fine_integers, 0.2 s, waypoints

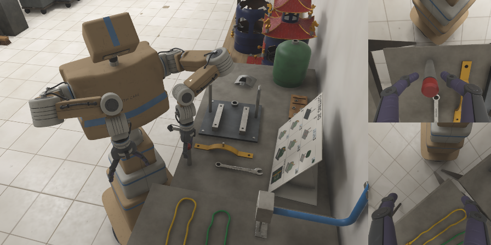R 390 -124 198, 0 0 -100, 0 100 0, 126, tips 0 -74 146, 0 74 147. L 333 165 91, 0 0 -100, -71 71 0, 43, tips 0 30 146, 0 -30 147. Base. Camera 1155 -266 1066, -67 34 -65, 50 87 -6
39004,-12387,19849,1,-31397,25,12610,0,-7440,14612,0,7365,14673,33255,16471,9086,12050,-29009,-57,4335,0,3034,14613,0,-2961,14678,0,0,0

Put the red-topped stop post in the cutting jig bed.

38991,-12390,19852,-1,-31394,36,12610,0,-7436,14613,0,7360,14675,33273,16488,8253,12045,-28999,-59,4351,0,2962,14565,0,-2980,14677,2,-20,-1
